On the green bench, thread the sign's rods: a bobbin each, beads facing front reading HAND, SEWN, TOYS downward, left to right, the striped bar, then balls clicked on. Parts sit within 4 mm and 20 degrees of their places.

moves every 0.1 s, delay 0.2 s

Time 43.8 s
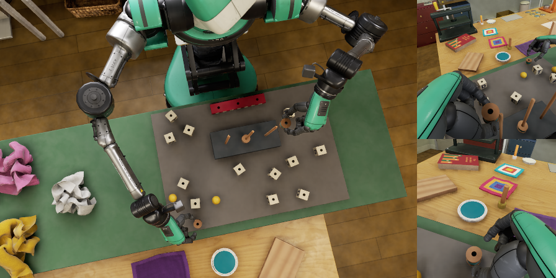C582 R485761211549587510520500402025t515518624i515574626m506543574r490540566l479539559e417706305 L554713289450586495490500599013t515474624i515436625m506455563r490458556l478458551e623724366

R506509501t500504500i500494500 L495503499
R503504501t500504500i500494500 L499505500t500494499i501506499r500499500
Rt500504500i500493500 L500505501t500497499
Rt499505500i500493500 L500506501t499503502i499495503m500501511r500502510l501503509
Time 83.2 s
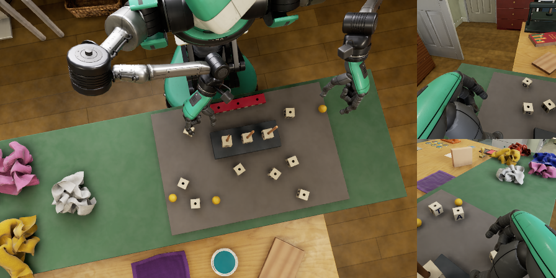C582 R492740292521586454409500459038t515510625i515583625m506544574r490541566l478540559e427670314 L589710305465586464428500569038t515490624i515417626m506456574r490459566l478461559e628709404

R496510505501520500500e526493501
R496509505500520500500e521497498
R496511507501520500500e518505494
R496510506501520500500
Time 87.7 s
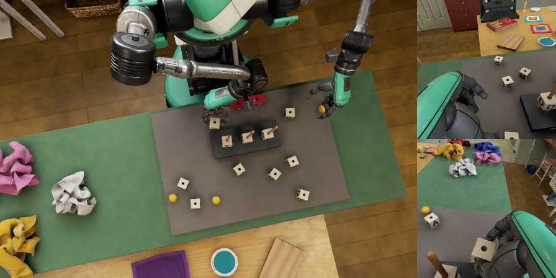C582 R504733295498586450400500505015t515526624i515567625m506544563r490542556l478541551e454662317 L583734308453587482464500593038t515490624i515417626m506456574r490459566l478461559e625721416

R535465501499483500500e511490512 L494527502500517500500
R532469501499486500500e512491512 L494526502500515500500
R527473501499490500500 L494526502499512500500
R521480501500495500500 L494524502499507500500e499503500
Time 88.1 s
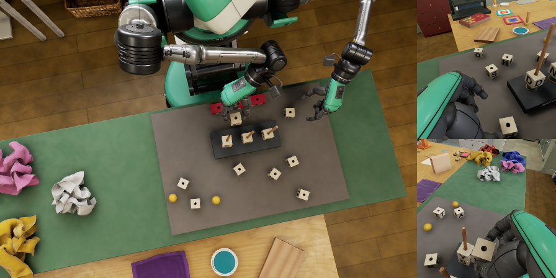C582 R518721296509587451401500483015t515526624i515567625m506545563r490542556l478542551e459658321 L581744309450586492485500599038t515490624i515417626m506456574r490459566l478461559e624721418

R515485501 L495518501500503500500e499504499
R509490500500499499500 L497511501500501500500e499503500
Le500498501
hold
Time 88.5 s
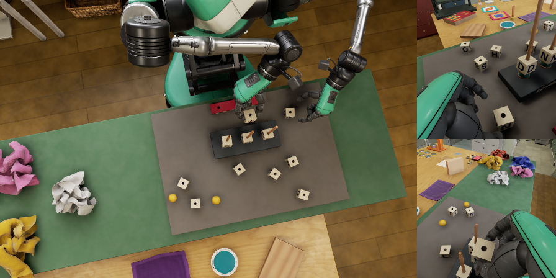C582 R527711296513586451403500474015t515526624i515567625m506545563r490542556l478542551e464656325 L579755310450586498497500600038t515490624i515417626m506456574r490459566l478461559e624722417

hold
hold
R500500501
hold
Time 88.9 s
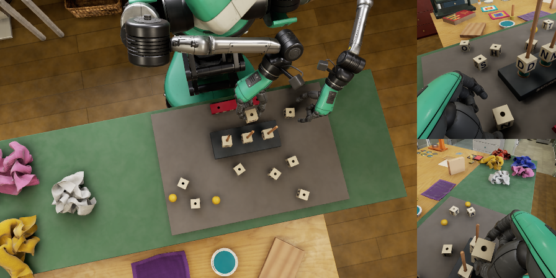C582 R528711296514586452404501474015t515526624i515567625m506545563r490542556l478542551e464656325 L579755310449586498497500600038t515490624i515417626m506456574r490459566l478461559e624722418

R501501498 L498502499t500495500i500505500
R502502492 L495506499500501499500
R503502485500501501500 L492511499500502499500t500495500i500505500
R504502480 L490515499t500496500i500505500
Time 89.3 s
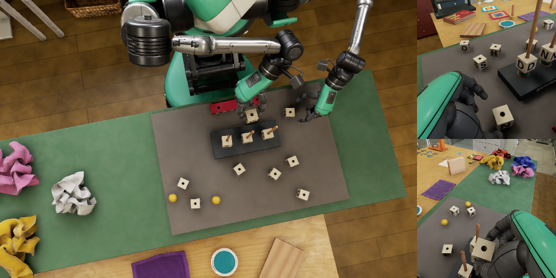C582 R528711296514586452404501474015t515526624i515567625m506545563r490542556l478542551e464656325 L578756310450586498497501600035t515488624i515419626m506456574r490459566l478461559e624721418

R505503479e505511490 L490516500500501500500t500496500i500506500
R504503482500501500500e504513487 L491515500i500506500
R503503488e503511490 L493512500t500496500i500506500
R501504495e502505496 L495507500t500496500i500506500
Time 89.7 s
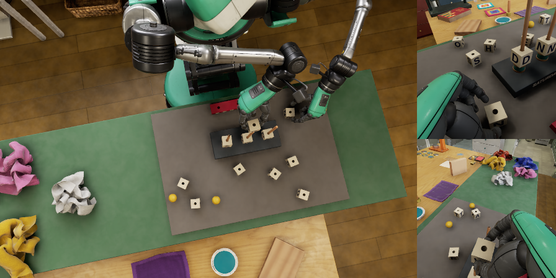C582 R530712288512587452403500475015t515526624i515567625m506545563r490542556l478542551e466659323 L575762310450587499499500600026t515483624i515426626m506456574r490459566l478461559e625720416

R500506500500500500500 L497504501t500496500i500506500
R500505501 Lt500496500i500506500
R500506501 Lt500496500i500506500
R500507500 L500500500t500499500i500502499
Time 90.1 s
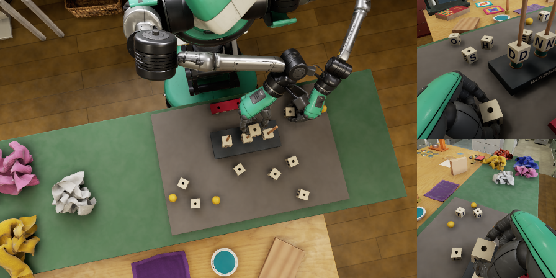C582 R531714286512587452403500475015t515526624i515567625m506545563r490542556l478542551e467662320 L573765310450587499499500600019t515478624i515433626m506456574r490459566l478461559e625719415

R500509500 Lt500495499i501506498r500500499l501500500
R500511500e500508493 Lt501491498i502510497m500500497r500500497l501499498
R499516500e500513489 Lt501488497i502511497
R499522500e501516487 Lm500500497r500500497l501500497
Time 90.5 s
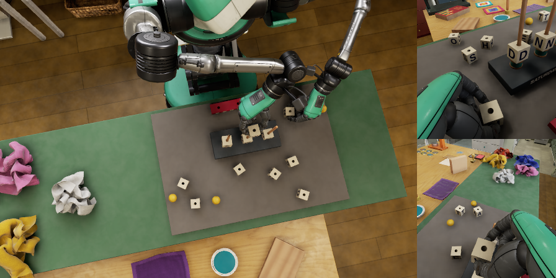C582 R531717286512587452403500475015t515526624i515567625m506545563r490542556l478542551e468663319 L573765310450587499499500600017t515478624i515435625m506456574r490459566l479461559e625719415

R500528500 Lt500488498i501511497m500500497r500500497l500500498
R500532500e503520487 Lm500500497r500500497l500500498
R500532500e501524485 Lt501489498m500500497r500500497l500500498
R499530500e502524486
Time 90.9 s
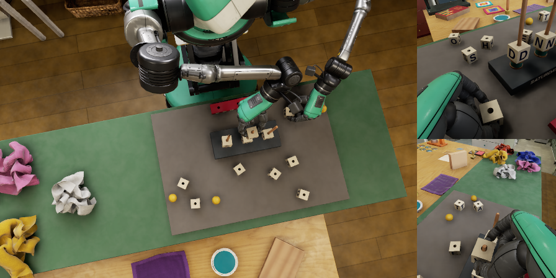C582 R531727286512587452403500475015t515526624i515567625m506545563r490542556l478542551e468669315 L573765310450587499499500600016t515477624i515436625m507456570r490459562l479460556e625719415

R499525500e502523488 Li502512497m500500497r500499497l500499498
R499523500e502521490
R500520500e502516493 Lm500500497r500499497l500499498
R500515499e501512495
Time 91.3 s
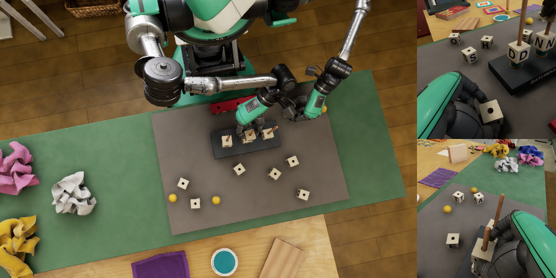C582 R530739286512587452403500475015t515525624i515567625m506545563r490542556l478542551e469678309 L573765310450587499499500600016t515477624i515435625m507456566r490459559l479460553e625719415

R500511500e501510496 Le501495500
R499509500 Lm500499498r499499499l500499499
R500504500
hold
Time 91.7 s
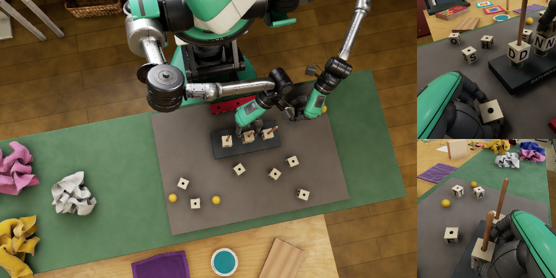C582 R530745286512587452403500475015t515525624i515567625m506545563r490542556l478542551e470684307 L573765310450587499499500600016t515477624i515436625m507456564r490458557l478459552e625719415

hold
Rt501509498i502492498r500501500 L499492500
R500501500t500503500i500497500 L499483499
Rt500499500i500501500r500499500 L497471496
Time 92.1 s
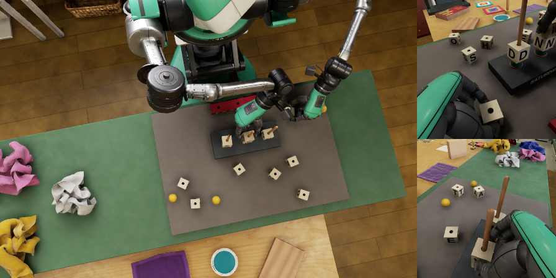C582 R530745286512587452403500475015t515525624i515567625m506545563r490542556l478542551e470685307 L573765310450587499499501600016t515477624i515436625m507455562r490458556l478458551e626718415

Rt500499500i500501500r500499500 L494463492500498500500
Rt500498500i500502500 L490454487500495500500
Rt500498500i500502500 L487450483501493500500
Rt500495500i500506500m500500502r500500501l500499501 L485447481500492500500
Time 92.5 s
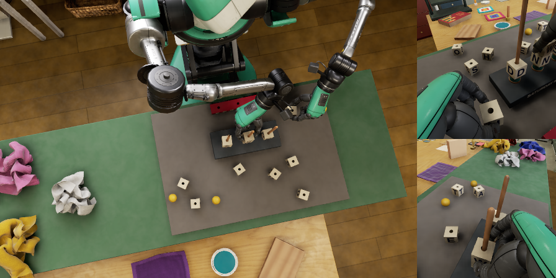C582 R531746286512587452403500475018t515524624i515569625m506545563r490542556l478542551e470685307 L571752308450587498497501600016t515477624i515436625m507455562r490458556l478458551e626717413

R499499500t500490500i500511500m500499505r500498503l500500503 L485448480500492500500
R498496504t500489500i500512500m500500506r500499506l500499504 L485448480500492500500
R496492510m500500506r500499504e499490504 L486450481500492500500
R490488518m500500506r500500503l501497504e495476509 L487456484500493500500e497472473
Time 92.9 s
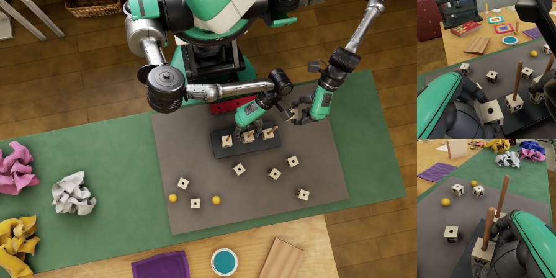C582 R530746286512587452403500475029t515516625i515577625m506544567r490540558l478541553e470685307 L566731299451587493486500599016t515477624i515436625m507455562r490458556l478458551e629709401

R482485524500501500500r500500502l501498503e491466514 L489464487500495501500
R470482522501503500500t500499500r500500502l501499503e482459518 L492472490
R459484515502505501500r500500502e472459519 L495482493500499500500
R451488503504509501500r500500502l500500502e463472512 L498491496
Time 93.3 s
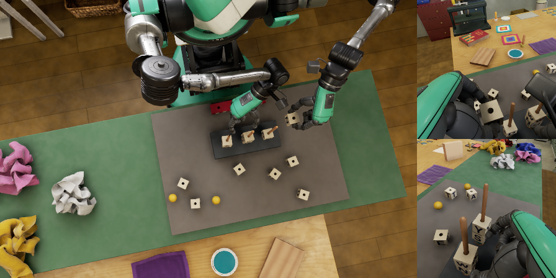C582 R525741293512586451403500476038t515511624i515583625m506544573r490540563l479539558e468676310 L561714293451587489478500597016t515477624i515436625m507455562r490458556l478458551e628698389

R446492491505512501500m500500501r500500502e456487503
R446498479505514501500e457493501
R449502471505514501500e463494504
R453506465505515500500e468500501
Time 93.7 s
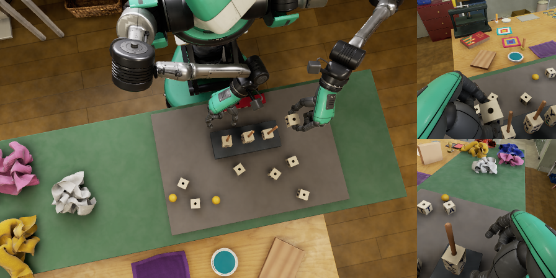C582 R505736293506589454401500488038t515510624i515583625m506544574r490540565l478539560e454665314 L560711291452587489477500597016t515477624i515436625m507455562r490458556l478458551e628695386

R457508461504514500500
R462511456504514500500
R468515453504514500500
R477518450504513500500
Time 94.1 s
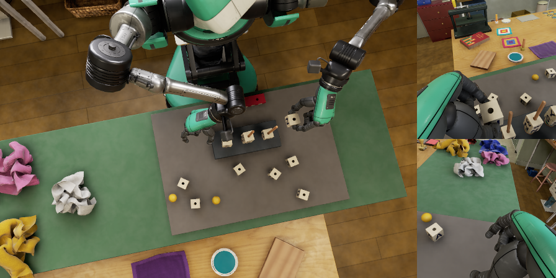C582 R488738281498591459400501506038t515510624i515583625m506544574r490540566l478539560e440665315 L560711291452587488477500597016t515477624i515436625m507455562r490458556l478458551e628695387

R485520451503511500500
R491521457502508500500
R494520465501505500500
R497517477
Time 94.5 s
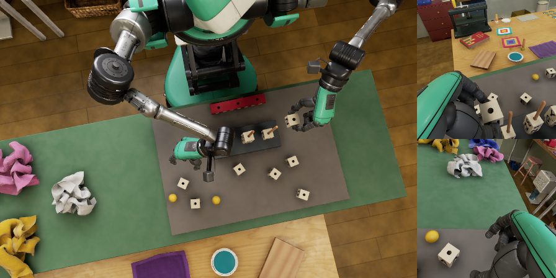C582 R477747259491594466403500525038t515510624i515583625m506544574r490540566l478539560e438673309 L560711291452587489477500597016t515477624i515436625m507455562r490458556l478458551e628695387

R499514486
R500508494
R500503498499500500500
hold
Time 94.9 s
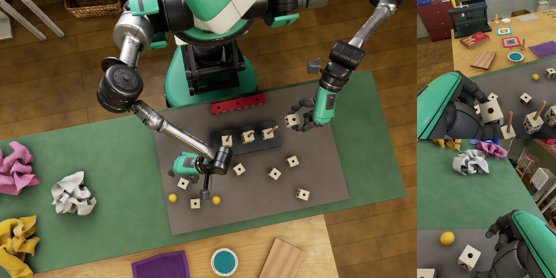C582 R476753251490594468404499528038t515510624i515583625m506544574r490540566l478539560e442680305 L560711291452587489477500597016t515477624i515436625m507455562r490458556l478458551e628695387

R501499501
hold
hold
hold
hold
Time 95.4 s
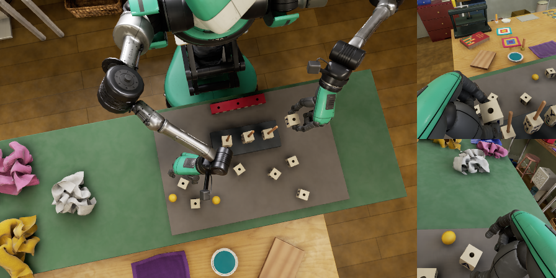C582 R476754251490594467404500528038t515510624i515583625m506544574r490540566l478539560e442680305 L560711291452587489477500597016t515477624i515436625m507455562r490458556l478458551e628695387

R500499501
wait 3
R499504498t500505500i500495500 L495501499
R499510496 L489502497
R498516494500500499500i500495500 L482502495500500501500
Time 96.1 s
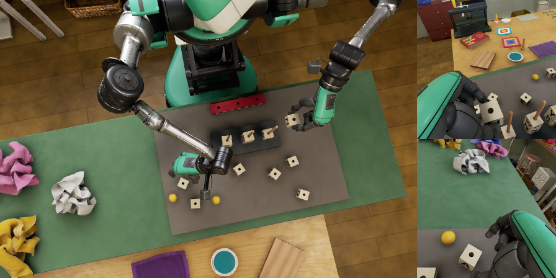C582 R476753251490594467404500528038t515510624i515583625m506544574r490540566l478539560e442680305 L560711291452587489477500597016t515477624i515436625m507455562r490458556l478458551e628695387

R498518493t500504500i500495500 L480502494
R498517493i500495500 L481502494
R499515495t500504500i500495500 L486502496
R499511496t500504500i500495500 L492503498499500501500
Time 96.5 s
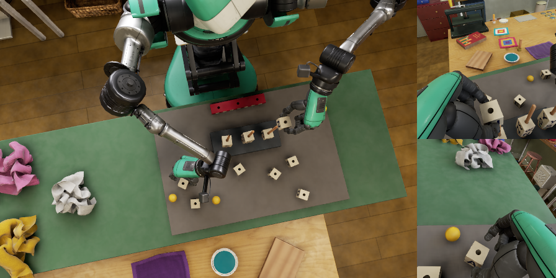C582 R476760248491594467404500528029t515516625i515576625m506544574r490540566l478539560e443683304 L553712289451586489477500597016t515477624i515436625m507455562r490458556l478458551e627693382

R499506498t500504500i500495500 L497504500
R499502499t500505500i500495500 L500505500
R500500500t500505500i500494500 L501505500
Rt500505500i500494500 L500506500
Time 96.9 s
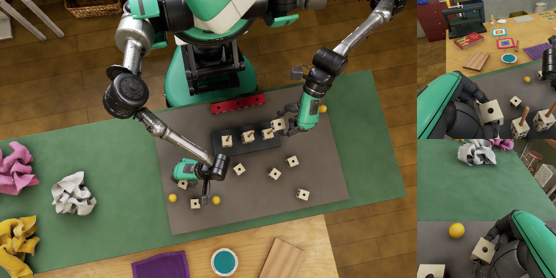C582 R475764247491594467404500528022t515520625i515571625m506544574r490540566l478539560e444686302 L550714288450586488477500597016t515477624i515436625m507455562r490458556l478458551e626691380

Rt500502500i500497500 L500508500
Rt500504499i501495499m500500499l501500499 L500511501
Rt500509498i501491497m500500497r500501498l501501498 L500514501
Rt501512497i502488496r500500497l501500497 L500519500
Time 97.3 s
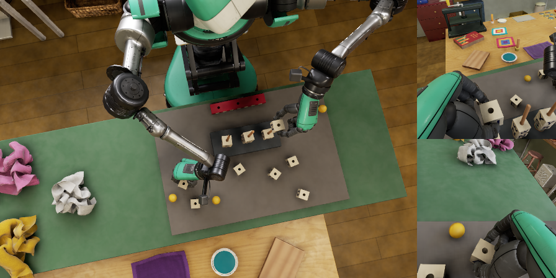C582 R475764247491594467404500528017t515523625i515567626m507544574r490540566l478539560e444686302 L550716288450586488477500597016t515477624i515436625m507455562r490458556l478458551e626692380

Rt501512497m500500497r500500497l501500497 L500525500
Rt501513497m500500497r500500497l501500497 L500530500
Rm500500497r500500497 L499532500
Rm500500497r500500497l500500498 L499531500e500504500
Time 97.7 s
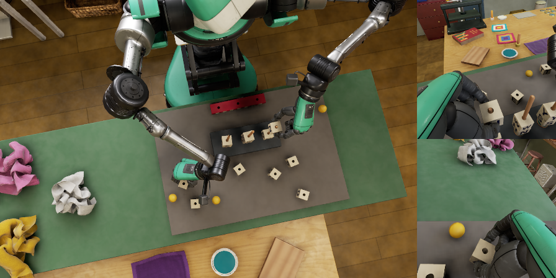C582 R475764247491594467404500528016t515524624i516565625m507544571r490540563l479539557e444686302 L550724288450586488477500597016t515477624i515436625m507455562r490458556l478458551e627695380

L500527500e500503500
Ri501488497m500500497r500501497l500500498 L500523500
L500521501
Rm500500497r500501498l500501498 L500517501
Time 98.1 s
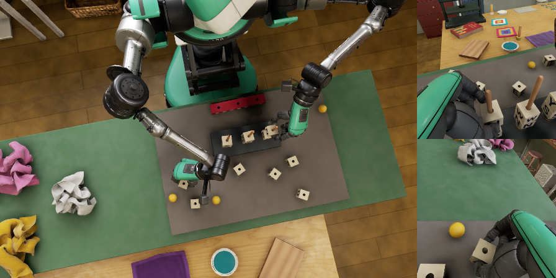C582 R476764247491594467404500528016t515524624i516566625m507544568r490540560l479539554e444686302 L550736288450586488477500597016t515477624i515436625m507455562r490458556l478458551e627698381

L500513500
Rt502512497m500501497r499501499l500501499 L500509500
L499506500
hold
